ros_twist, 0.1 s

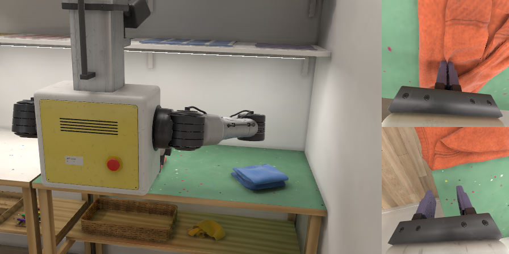R 346 -80 889, 14 11 -98, 99 0 14, 46. L 531 68 802, 0 0 -100, 7 -100 0, 2. Base. Camera -984 -388 1456, 95 13 -29, 14 -99 3

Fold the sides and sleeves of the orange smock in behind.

right_twist: {linear: {x: 0.000, y: 0.000, z: 0.000}, angular: {x: 0.00, y: 0.00, z: 0.00}}
right_gripper: {position: 0.046}
left_twist: {linear: {x: -0.001, y: 0.012, z: 0.038}, angular: {x: 0.00, y: 0.00, z: 0.00}}
left_gripper: {position: 0.000}
cmd_vel: {linear: {x: 0.000, y: 0.000}, angular: {z: 0.00}}
